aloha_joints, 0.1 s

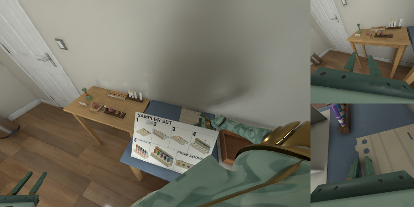R joints -5 54 -18 63 -69 51 -114, 354 -473 16, 51 48 -71, 68 -73 -1, 17. L joints -26 35 7 113 79 -16 115, 416 347 189, 92 -28 -28, -38 -83 -42, 36. Torso joints 438. Base. Head -28 45. Camera 107 -38 698, 62 -33 -71, -47 -88 0
[-0.455, 0.615, 0.129, 1.972, 1.387, -0.280, 2.013, 0.33, -0.089, 0.946, -0.308, 1.096, -1.196, 0.894, -1.989, 0.15, 0.438, 0.000, 0.000, 0.000, -0.488, 0.785]

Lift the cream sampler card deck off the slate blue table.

[-0.454, 0.613, 0.130, 1.972, 1.384, -0.282, 2.016, 0.33, -0.085, 0.947, -0.313, 1.094, -1.198, 0.897, -1.983, 0.13, 0.438, 0.000, 0.000, 0.001, -0.487, 0.785]
